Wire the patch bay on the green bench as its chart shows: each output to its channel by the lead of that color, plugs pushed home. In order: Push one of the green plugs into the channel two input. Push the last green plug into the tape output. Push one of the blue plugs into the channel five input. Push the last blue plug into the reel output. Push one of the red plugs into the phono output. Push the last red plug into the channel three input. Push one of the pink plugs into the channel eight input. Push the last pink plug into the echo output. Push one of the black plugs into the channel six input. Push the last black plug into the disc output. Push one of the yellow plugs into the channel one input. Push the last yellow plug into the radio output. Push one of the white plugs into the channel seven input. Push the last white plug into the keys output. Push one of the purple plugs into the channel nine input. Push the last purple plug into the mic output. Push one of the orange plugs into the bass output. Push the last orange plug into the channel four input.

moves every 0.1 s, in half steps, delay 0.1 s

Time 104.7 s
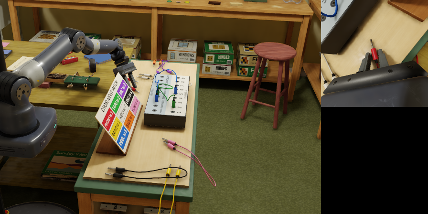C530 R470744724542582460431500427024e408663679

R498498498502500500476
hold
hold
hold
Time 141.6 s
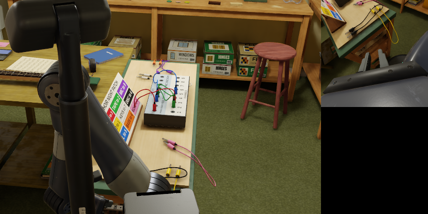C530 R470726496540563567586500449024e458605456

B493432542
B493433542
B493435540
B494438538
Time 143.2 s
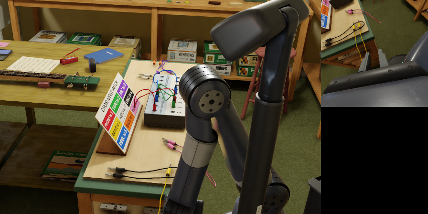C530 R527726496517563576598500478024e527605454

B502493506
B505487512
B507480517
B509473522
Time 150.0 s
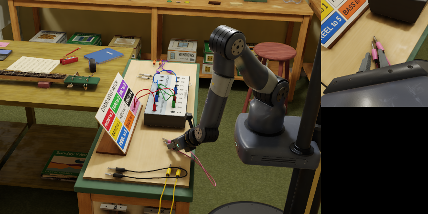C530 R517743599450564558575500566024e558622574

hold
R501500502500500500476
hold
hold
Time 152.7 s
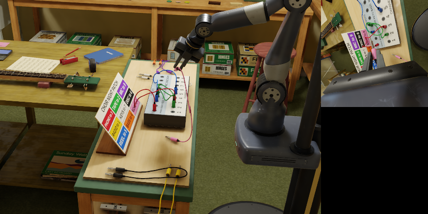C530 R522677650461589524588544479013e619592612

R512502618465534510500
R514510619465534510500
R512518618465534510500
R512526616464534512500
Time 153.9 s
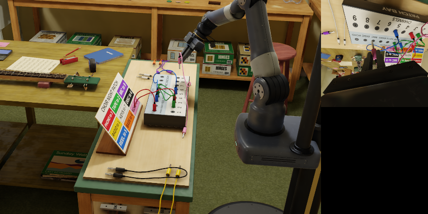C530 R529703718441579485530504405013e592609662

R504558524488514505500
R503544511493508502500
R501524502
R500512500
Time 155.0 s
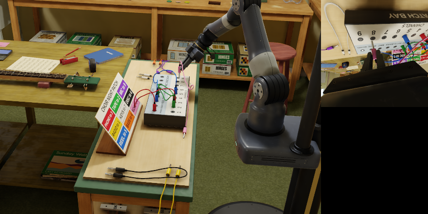C530 R529713721438577484524499403013e590615670

R501498496
hold
R501498496
hold
hold
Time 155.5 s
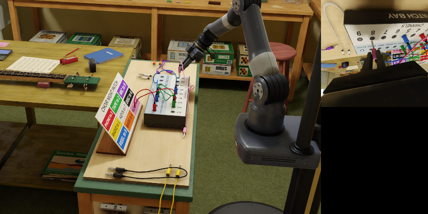C530 R529713721438577484524499403013e591614670

R499500498
R495502497
R493506494500500502500
R491508494
R493510494500500502500
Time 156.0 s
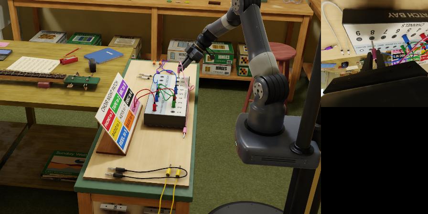C530 R528714720438576483524499403013e590615670

R495512497
R499510498
R499508498
R500506498
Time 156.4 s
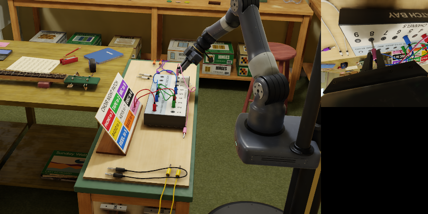C530 R527717720437576483524499403013e589616671

R500508498
R502508500
R500508498
R500506498
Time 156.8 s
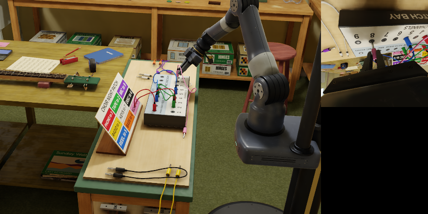C530 R527719720437576483524499403013e589617672

R500502498
hold
R500498498498500500500
hold
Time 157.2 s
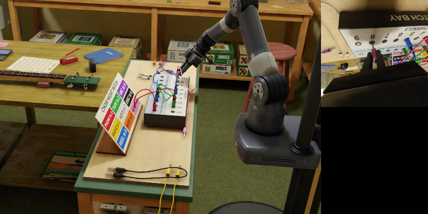C530 R527719720437576483524499403013e588617672

hold
R500506498
R500514498
R500520498
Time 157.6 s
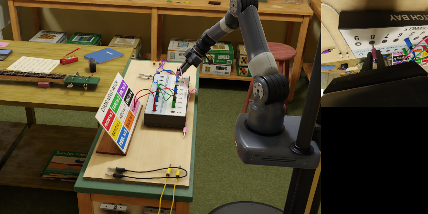C530 R527720720437576483524498403014e588618673

R500524498
R500530498
R500530498500500498500
R500532498
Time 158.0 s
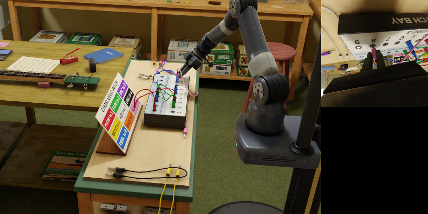C530 R527723720436575483524498403014e588620675

R499534496
R499530496
R499526496
R499526496
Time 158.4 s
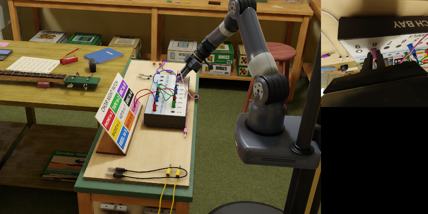C530 R527726720435574483524499403013e588621676

hold
hold
R499518496
R499510496
R499504496
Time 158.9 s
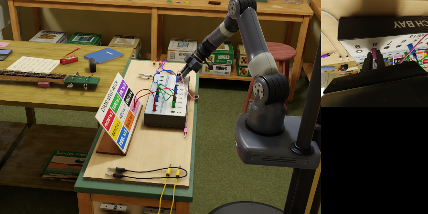C530 R527726720435574483524499403013e588621676

R499498496
R499496496
hold
hold
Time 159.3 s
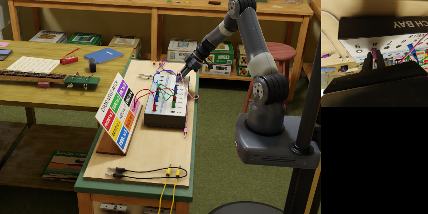C530 R527726720437576483524498403013e587620675

R499498496500500500510
R499500496
hold
hold
hold
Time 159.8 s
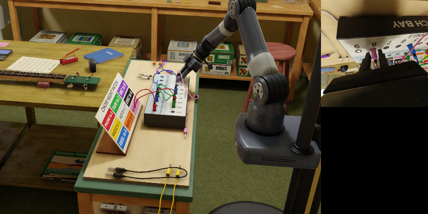C530 R527726719437576483524498403023e587620675

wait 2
R508490502
R517476504
R531456508
R543436509
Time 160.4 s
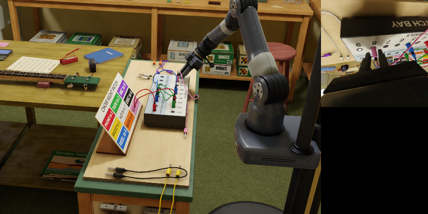C530 R529723720437576483524498403023e589619674

R553414509497502497500
R554406507491506494500
R537424491479514486500
R516446469466522477500
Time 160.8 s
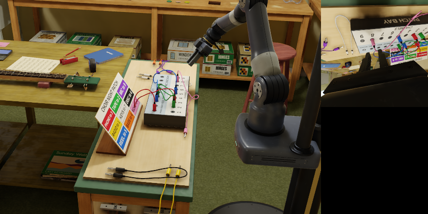C530 R540704722439577482520493402023e596611668

R500466451464528471500
R495476437465530467500
R493484420469532468500
R490488405471534466500
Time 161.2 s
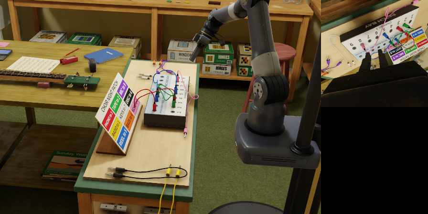C530 R541698711452583472495466406023e596606660

R490490390474534465500
R488494382478532466500
R487498377481530469500
R487502379485530469500
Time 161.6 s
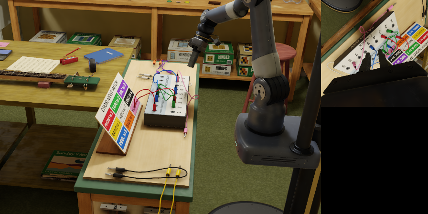C530 R538696686467588467462456419023e595600646

R488508382489530470500
R488514380491530469500
R490524382493532469500
R488532388495534470520
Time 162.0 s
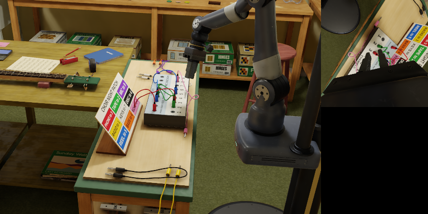C530 R536699657482593466433464436023e595595630

R488544398497534468500
R491556411499536469500
R492572424501540469500
R494580441505538470500
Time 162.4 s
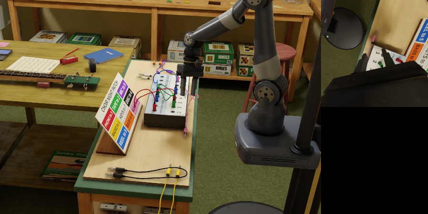C530 R534712637496595470411483457043e588596627

R494584457506534475500
R497580470507528481500
R499562485505518489500
R501542496503510495500
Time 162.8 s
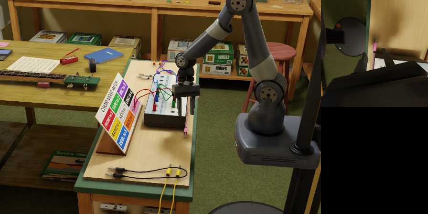C530 R533729630506596474403499476043e574602629

R502524499
R500510500
hold
hold
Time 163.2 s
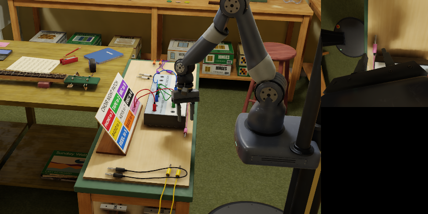C530 R533732630506597475403500478043e571603630

hold
hold
R502500500
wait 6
R501500502
hold
hold
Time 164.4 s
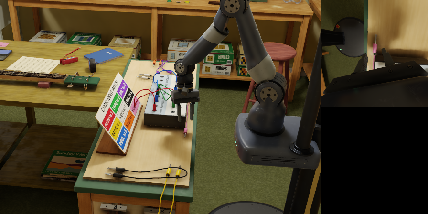C530 R533732630506597475403500477043e571603630

hold
R503506497500502500494
R504514493500506500500
R506526491500510500500
R509534490500510500500
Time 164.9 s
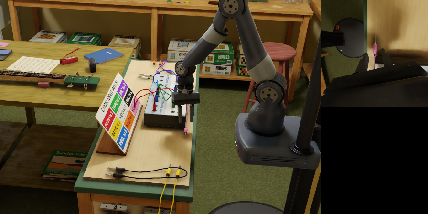C530 R533735629505597475402500482037e569605630

R507538489500508500500
R504536493
R503528497500502500500
R502520499
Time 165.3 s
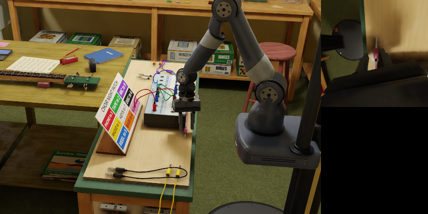C530 R534743628504597475401500485037e563609632

R502512499
hold
hold
R500500500500500500462
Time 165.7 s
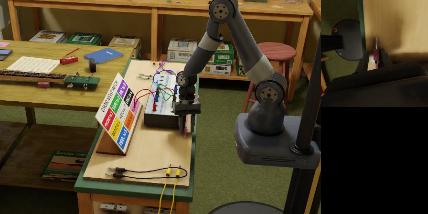C530 R534745627504597475401500486037e562610632

hold
R500500498
hold
R502498499
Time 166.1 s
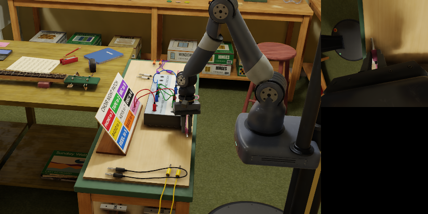C530 R534745627504597475401500486014e562610632

hold
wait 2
R502486500500500502500
R501470502501498504500
R507442506502492507500
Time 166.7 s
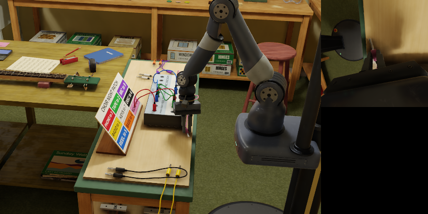C530 R535743627503597474401500486013e565607631

R512416511505486512500
R519396523509480521500
R525384533512472526500
R526384544515466531500
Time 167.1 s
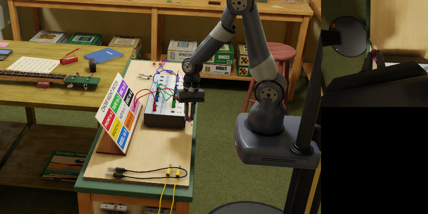C530 R537724630494598479404489473013e589595624

R522392555517464533500
R515406563517464533500
R509422570515466531500
R502438577514468528500
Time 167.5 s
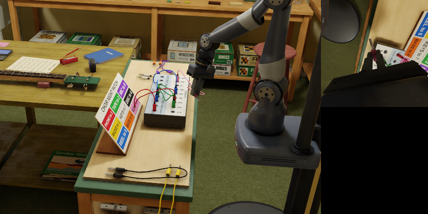C530 R541702643474596486420471447014e612592614

R496450582512470526500
R493460589512470526500
R487468594512470526500
R481474602514470526500
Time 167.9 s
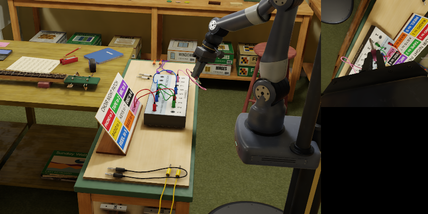C530 R540691661458590487442462428014e610592617

R477480610514470528500
R472488615513470530500
R468496620515468531500
R463502618515466531500
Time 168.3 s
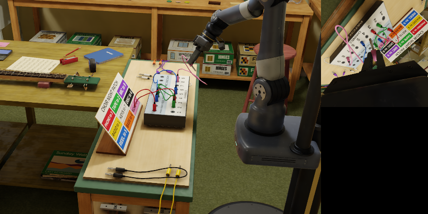C530 R535687685443580483469460414014e602595636

R459508618515466532500
R454518612516464535500
R451524605518462537500
R448530594518462537500
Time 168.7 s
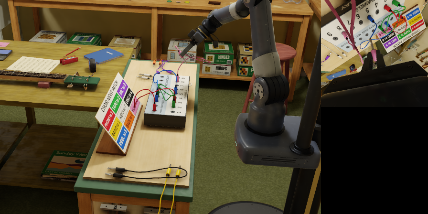C530 R527689708431568476498465406014e595604656

R444538583517460539500
R444548567517460539500
R447558555517462539500
R454562536515468532500
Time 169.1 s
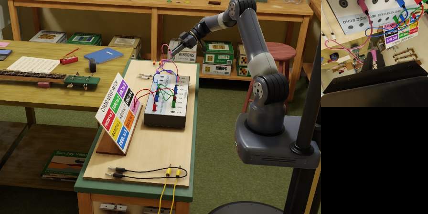C530 R515697726423551461535482408014e587626681

R462566521512474526500
R475558510508482516500
R489546503504492509500
R496526501
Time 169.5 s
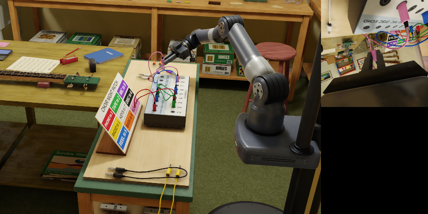C530 R507713733424539449555499417014e581652693

R500510498502500500500
R500502498
hold
hold
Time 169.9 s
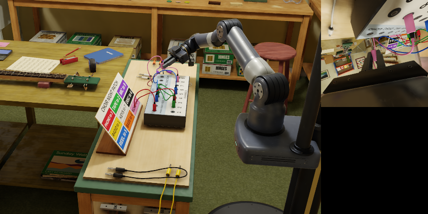C530 R507715733424539449556500417014e581653694

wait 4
R501498496
hold
hold
hold
R503498497497500503500
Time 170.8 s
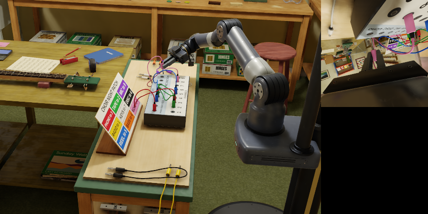C530 R507715733423539449556500417014e581653694

R503500497496500507500
R505502497496500509500
R505502497493500511500
R505504495493500511500
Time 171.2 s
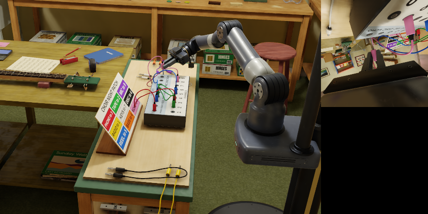C530 R507716732422534448556500417014e581654694

R505506497496500509500
R503506497497500505500
R502506499
R500506498
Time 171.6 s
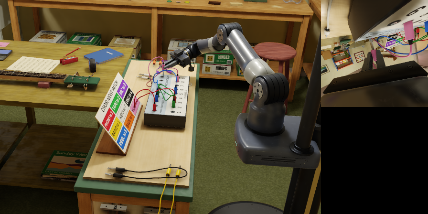C530 R508717732420527447556500417014e582658696

R500506498
R500508498
R500508498
R500510498
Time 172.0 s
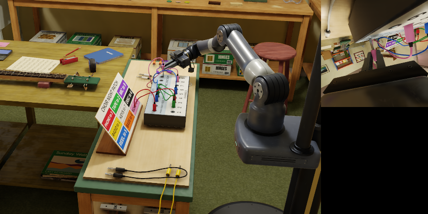C530 R508718732420527446556500417014e582659696

hold
hold
R500504498
R500498498
R501496496
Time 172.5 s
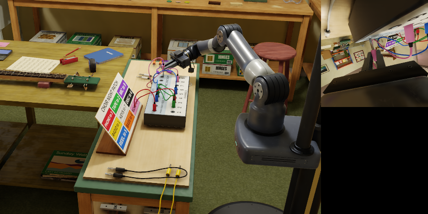C530 R508718732420527447556501417014e582659696

R503494497
R503498497
R501504496
R500508498
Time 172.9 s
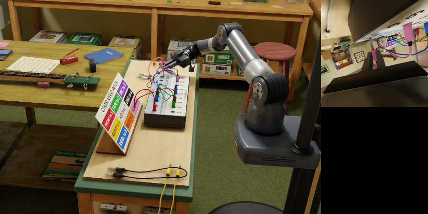C530 R508718732420528447556500417014e582658696

R500508498
hold
hold
R500500498
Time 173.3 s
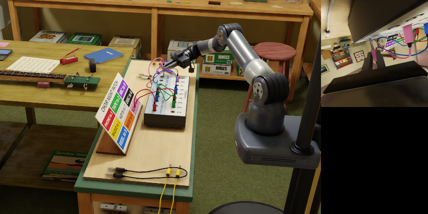C530 R508718732420527447556501417014e582659696

R500492498
R500486498
R500484498
R500490498
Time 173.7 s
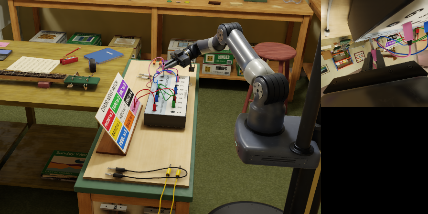C530 R508717732420528447555500417014e582657696

R500494498
R500496498
hold
hold
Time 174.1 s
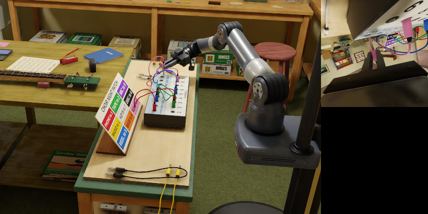C530 R508716732420528447556500417014e582656695

hold
R498500500
R498502500
R498504500
R498504500
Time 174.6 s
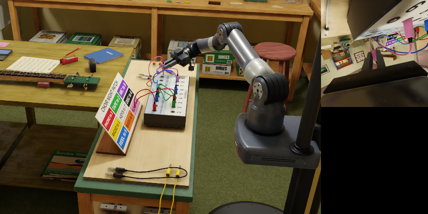C530 R508716732420528447556500417014e582657696

R500504500
R500504498
hold
R500500498
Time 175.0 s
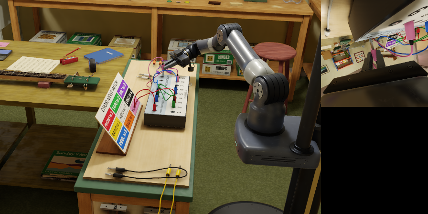C530 R508717732420528447556500417014e581658696

hold
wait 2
R500500498
R500502498
R500504498
